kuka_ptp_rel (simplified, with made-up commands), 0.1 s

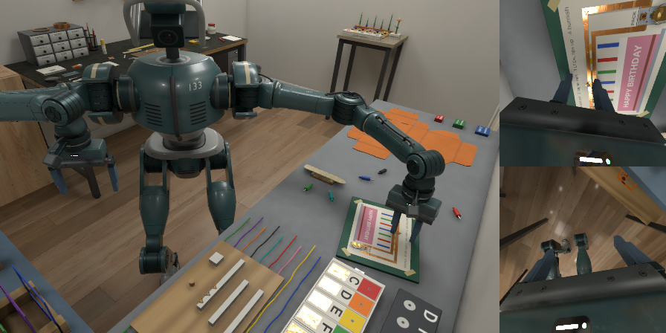R joints 106 55 -88 122 -74 98 -112, 363 -204 132, 0 0 -100, 0 -100 0, 110. L joints 89 66 -90 57 88 -85 -59, 498 578 22, 5 4 -100, -77 -64 -7, 38. Torso joints 265. Base. Camera 1031 80 635, -81 13 -57, 14 99 3

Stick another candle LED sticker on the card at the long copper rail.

L: PTP_REL {A1 -0.04, A2 -1.02, A3 0.12, A4 -2.22, A5 0.67, A6 -0.94, A7 -1.24}
